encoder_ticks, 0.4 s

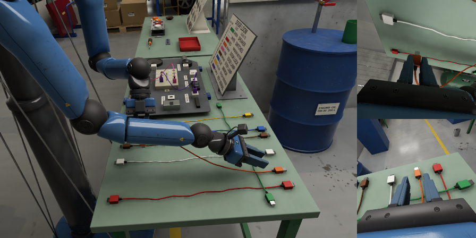R joints -12 12 67 -14 -18 -163, 685 -107 59, 88 11 -46, 11 -99 -2, 32. L joints -43 -13 120 21 -80 -33, 298 -92 119, 9 -56 -82, 98 21 -3, 18. Torso joints 801. Base. Camera 521 -730 634, -13 82 -56, 99 13 -4
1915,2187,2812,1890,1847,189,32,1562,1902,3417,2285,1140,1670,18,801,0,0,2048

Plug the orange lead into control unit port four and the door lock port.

1913,2182,2811,1896,1863,164,32,1564,1893,3431,2280,1147,1643,0,801,0,0,2048
